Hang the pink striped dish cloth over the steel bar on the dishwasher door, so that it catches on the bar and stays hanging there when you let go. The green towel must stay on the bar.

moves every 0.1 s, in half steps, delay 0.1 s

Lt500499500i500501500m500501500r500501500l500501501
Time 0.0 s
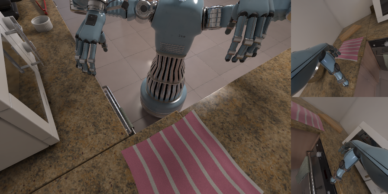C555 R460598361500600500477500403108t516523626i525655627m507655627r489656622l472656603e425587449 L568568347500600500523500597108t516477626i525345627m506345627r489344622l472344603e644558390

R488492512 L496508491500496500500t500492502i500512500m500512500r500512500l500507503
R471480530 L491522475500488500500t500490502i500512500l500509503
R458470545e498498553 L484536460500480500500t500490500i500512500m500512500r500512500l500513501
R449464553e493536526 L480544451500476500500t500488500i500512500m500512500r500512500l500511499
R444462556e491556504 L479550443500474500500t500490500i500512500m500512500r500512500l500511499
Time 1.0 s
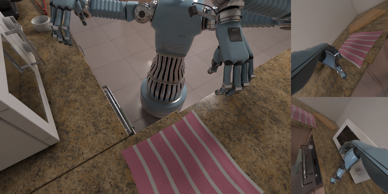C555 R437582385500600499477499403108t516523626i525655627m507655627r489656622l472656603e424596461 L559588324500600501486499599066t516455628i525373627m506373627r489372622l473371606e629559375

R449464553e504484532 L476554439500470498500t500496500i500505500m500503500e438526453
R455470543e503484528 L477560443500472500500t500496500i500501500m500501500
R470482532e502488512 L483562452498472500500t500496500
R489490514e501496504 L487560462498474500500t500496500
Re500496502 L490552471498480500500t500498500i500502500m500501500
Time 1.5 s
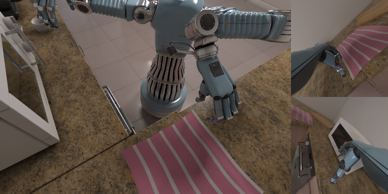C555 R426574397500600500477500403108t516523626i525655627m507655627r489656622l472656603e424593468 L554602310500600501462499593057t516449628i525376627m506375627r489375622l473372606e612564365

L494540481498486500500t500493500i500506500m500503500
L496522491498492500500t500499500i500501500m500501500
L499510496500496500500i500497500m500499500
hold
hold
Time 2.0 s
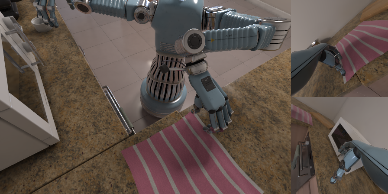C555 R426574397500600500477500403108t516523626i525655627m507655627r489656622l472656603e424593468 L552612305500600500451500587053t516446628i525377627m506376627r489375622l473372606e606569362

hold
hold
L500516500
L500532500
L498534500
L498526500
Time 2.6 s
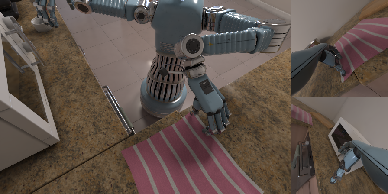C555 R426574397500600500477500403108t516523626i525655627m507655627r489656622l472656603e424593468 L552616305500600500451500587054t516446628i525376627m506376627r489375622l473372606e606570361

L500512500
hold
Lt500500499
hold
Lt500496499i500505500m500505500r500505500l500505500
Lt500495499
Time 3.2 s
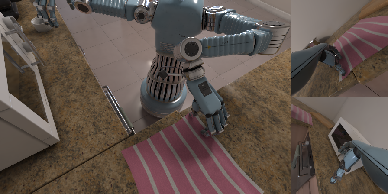C555 R426574397500600500477500403108t516523626i525655627m507655627r489656622l472656603e424593468 L552617305500600500451500587053t516445628i525376627m506376627r489375622l473372606e606572361

Lt500495499i500505500m500505500r500505500l500505500
Lt500495499i500505500m500505500r500505500l500505500
Lt500495499i500505500m500505500r500505500l500505500
L500508502t500495500i500505501m500505501r500505500l500505500
Lt500495502i500505501m500505501r500505500l499505500
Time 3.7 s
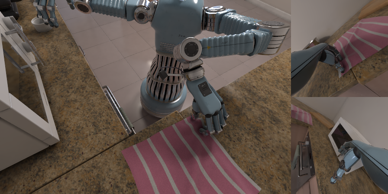C555 R426574397500600500477500403108t516523626i525655627m507655627r489656622l472656603e424593468 L552618305500600500451500587036t516436627i525383627m506383627r489383622l473380606e606572361

Lt500495501i500505501m500505501r500505500l499505500
Lt500494499i500505500m500505500r500505500l500505500
L502510500t500495498i500505500m500505500r500505500l500505500
Li500505500m500505500r500505500l500505500
Li500505500m500505500r500505500l500505500
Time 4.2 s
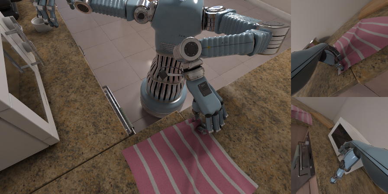C555 R426574397500600500477500403108t516523626i525655627m507655627r489656622l472656603e424593468 L551618305500600499451500587020t516427627i525390627m506391627r489392622l472389606e606572361

Li500505500m500505500r500505500l500505500
Li500505500m500505500r500505500l500505500
Lt500504502i500504501m500504501r500505500l500505500
Li500504500m500504500r500505500l500505500
Li500505500m500505500r500505500l500505500
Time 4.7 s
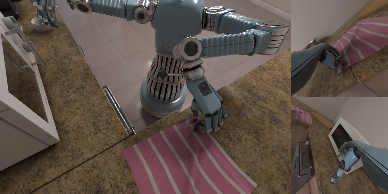C555 R426574397500600500477500403108t516523626i525655627m507655627r489656622l472656603e424593468 L551617305499600500451500587011t516426627i525397627m506399627r489400623l472397606e606572361

Li500505500m500505500r500505500l500505500
L500508502i500505500m500505500r500505500l500505500
Li500505500m500505500r500505500l500505500
Li500505500m500505500r500505500l500504500
Lt500503500i500505500m500504500l500503500
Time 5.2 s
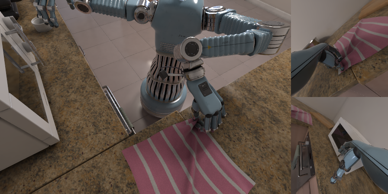C555 R426574397500600500477500403108t516523626i525655627m507655627r489656622l472656603e424593468 L552617305499600500451500587006t516428628i525405627m506406627r489408622l472405606e606572361

Lt500502500m501500500
Lt500495498i499503499m500501499
Lt501489495i498506498m500503499
Lt502485492i498508497m499505498
L502506500
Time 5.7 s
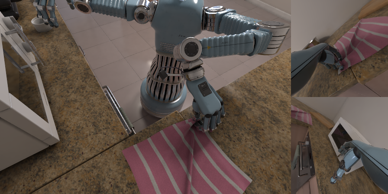C555 R426574397500600500477500403108t516523626i525655627m507655627r489656622l472656603e424593468 L551618305499600500451500587000t516425625i524410626m507409627r489410622l472407606e606572361

hold
hold
hold
L516488511500504500500
L535470522500506502500
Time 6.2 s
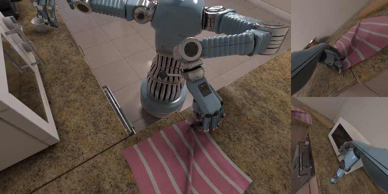C555 R426574397500600500477500403108t516523626i525655627m507655627r489656622l472656603e424593468 L552618306500600500451500587000t517420623i526407627m506408627r489410622l472407606e606572361

L545450530500508500500t500494497
L541438535504508497500
L517426537504510497500e529448533
L489418539502514498500e506442529
L464416537498516500500e486446523
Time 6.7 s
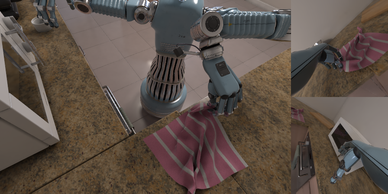C555 R426574397500600500477500403108t516523626i525655627m507655627r489656622l472656603e424593468 L560602314500600501459500591000t517419623i526407627m506408627r489410622l472407606e617564367

L447424533498518500500e474446521
R500500498 L437432533498520500500e467454517
L432438538498520502500e461466510
L428446540498520502500e456472506
L424452541498520502500e456464515
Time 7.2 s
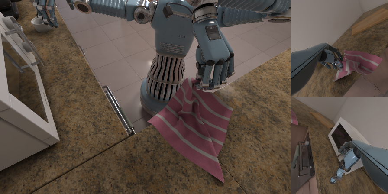C555 R426574397500600500477500403108t516523626i525655627m507655627r489656622l472656603e425593468 L544582324499600499476501597000t517419623i526407627m506408627r489410622l472407606e610551372

R500500502 L422456542498520502500e455460521
L423456543496520503500e455466519
L423456543496520503500e452474515
L423456543496520503500e452478513
L423456543497520505500e452480515
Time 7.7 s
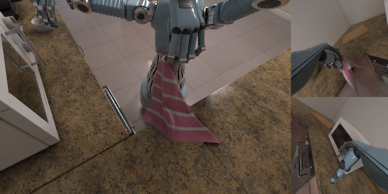C555 R426574397500600500477500403108t516523626i525655627m507655627r489656622l472656603e424593468 L522570336498600497495503600000t517419623i526407627m506408627r489410622l472407606e597542377

L422458542495520505500
L421464542495520505500
L419472542497520505500
L414486541496520503500
L413502537496520503500
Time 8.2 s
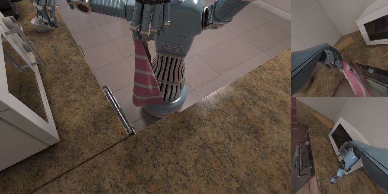C555 R426574397500600500477500403108t516523626i525655627m507655627r489656622l472656603e424593468 L500560348493600494514507599000t517419623i526407627m506408627r489410622l472407606e583538381

L413516533498518502500
L414526529498518502500
L412532517499518504500
L411532503497518505500
L415530482495516507500
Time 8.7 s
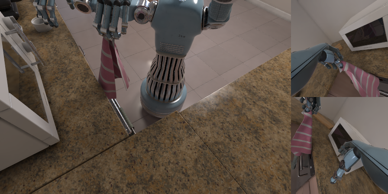C555 R426574397500600500477500403108t516523626i525655627m507655627r489656622l472656603e424593468 L475566355491599494530508595000t517419623i526407627m506408627r489410622l472407606e566541384

L419530463494514509500
L425534451494514509500e462538491
L431542448494514509500e466538490
L440546455493512507500
L452548460495510505500
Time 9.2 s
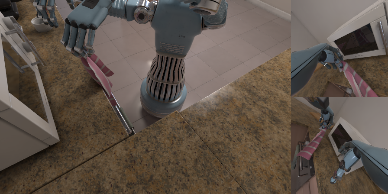C555 R426574397500600500477500403108t516523626i525655627m507655627r489656622l472656603e424593468 L455575346485598491541514590000t517419623i526407627m506408627r489410622l472407606e553551383

L463542466495510505500
L473532475495510505500
L487516484
L499504494498502502500
hold
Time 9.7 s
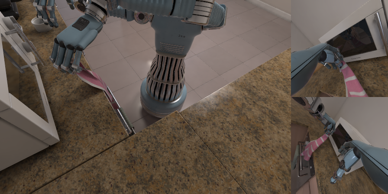C555 R426574397500600500477500403108t516523626i525655627m507655627r489656622l472656603e424593468 L445585339481598490548519585000t517419623i526407627m506408627r489410622l472407606e548560380

hold
L502500500
hold
hold
hold
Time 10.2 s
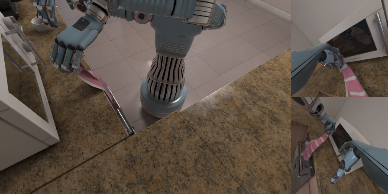C555 R426574397500600500477500403108t516523626i525655627m507655627r489656622l472656603e424593468 L445585339480597489549519585000t517419623i526407627m506408627r489410622l472407606e548560380

hold
hold
hold
hold
hold
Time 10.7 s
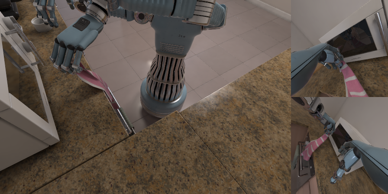C555 R426574397500600500477500403108t516523626i525655627m507655627r489656622l472656603e424593468 L445585339480597489549519585000t517419623i526407627m506408627r489410622l472407606e548560380

hold
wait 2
L498498498
L486490492495502507500
L475488485491502516500
L469506477489502518500
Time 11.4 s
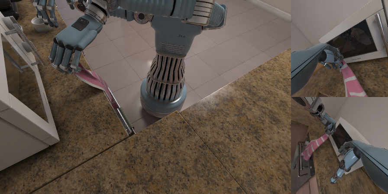C555 R426574397500600500477500403108t516523626i525655627m507655627r489656622l472656603e424593468 L444584338480597489549520585000t517419623i526407627m506408627r489410622l472407606e548560380

L467528476487504517500
L472550483490506512500
L484564491495506507500e499532484
L498570498500506498500
L511570506502506491500
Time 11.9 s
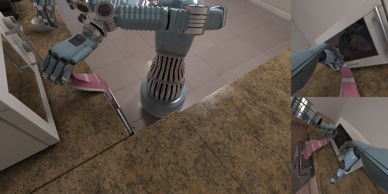C555 R426574397500600500477500403108t516523626i525655627m507655627r489656622l472656603e424593468 L435591333466592481548534581000t517419623i526407627m506408627r489410622l472407606e546568377

L525564513507506484500
L537554521510506480500
L544542528514506477500e526488487
L551528533515506475500e531478490
L558518536513506475500e537474489
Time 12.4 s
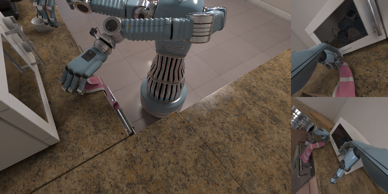C555 R426574397500600500477500403108t516523626i525655627m507655627r489656622l472656603e424593468 L443610337479597489557521579000t517419623i526407627m506408627r489410622l472407606e551571372

L560512537512506477500
L560506537509506484500
L561502539506506489500
L563500539506506489500
L560502537504506489500
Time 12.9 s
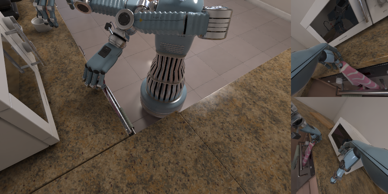C555 R426574397500600500477500403108t516523626i525655627m507655627r489656622l472656603e424593468 L458614346495600498563505577000t517419623i526407627m506408627r489410622l472407606e562565369

L556512536504506489500
L551526533504506487500e532488496
L539544525502506487500
L526558517502504487500
L514566511502504489500
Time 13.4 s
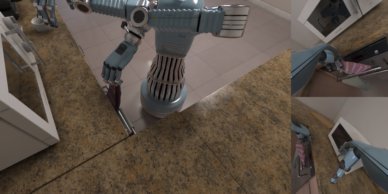C555 R426574397500600500477500403108t516523626i525655627m507655627r489656622l472656603e424593468 L475620356506600500568496573000t517419623i526407627m506408627r489410622l472407606e572562366

L510568508500504490500
L510568508500504490500e485524495
L512568512500504490500e485520497
L520564519500504488500
L528556527502504487500
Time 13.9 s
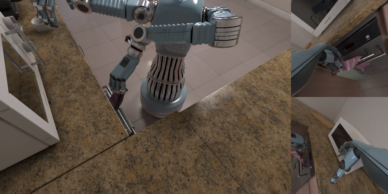C555 R426574397500600500477500403108t516523626i525655627m507655627r489656622l472656603e424593468 L478639359516599500570489571000t517419623i526407627m506408627r489410622l472407606e569569364

L535546536502504487500
L541540541502504487500
L539542541502504487500
L536546538503502485500
L528554531504502487500e482518501
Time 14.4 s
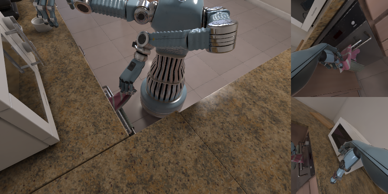C555 R426574397500600500477500403108t516523626i525655627m507655627r489656622l472656603e424593468 L488652368527596500571480568000t517419623i526407627m506408627r489410622l472407606e568573363

L521560526504502489500e480520502
L514566520504502489500e476534501
L509568513502502489500e477542498
L499568506503500493500e476544501
L494564501501500496500
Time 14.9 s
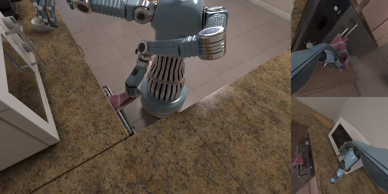C555 R426574397500600500477500403108t516523626i525655627m507655627r489656622l472656603e424593468 L494669375538593502569470566000t517419623i526407627m506408627r489410622l472407606e562581363

L494554499502500498500
L494538499
L498520498
L500506500500502500500
hold
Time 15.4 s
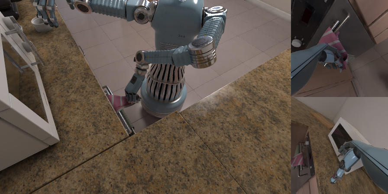C555 R426574397500600500477500403108t516523626i525655627m507655627r489656622l472656603e424593468 L493682375540592503568468566000t517419623i526407627m506408627r489410622l472407606e558590364

L500498500
hold
hold
hold
hold
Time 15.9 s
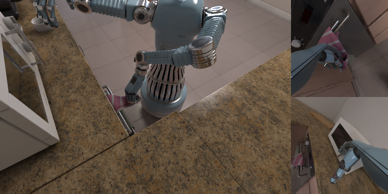C555 R426574397500600500477500403108t516523626i525655627m507655627r489656622l472656603e424593468 L493682375540592503569468565000t517419623i526407627m506408627r489410622l472407606e558590364

hold
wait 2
L500502500t499499500i498505498m500501500r500496502l500496503
L498504498t498517506i501483505m501479505r499479505l497476510
L498506498t499543507i502461505m501458505r500457505l497451505
L498506498t500554502i500450502m500446499r500451500l500447493
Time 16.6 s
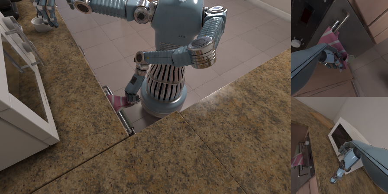C555 R426574397500600500477500403108t516523626i525655627m507655627r489656622l472656603e424593468 L492682374540592503569468565002t516422624i525405629m506403629r489403625l471399612e558591364

Li499459496m500462496r500459495l502466487
Lt500521496i498475494m500478495r500478495l503487491
L503498504502502500500t500509498m500491498r500488496l502497497
L507492505l500496497
L514482508
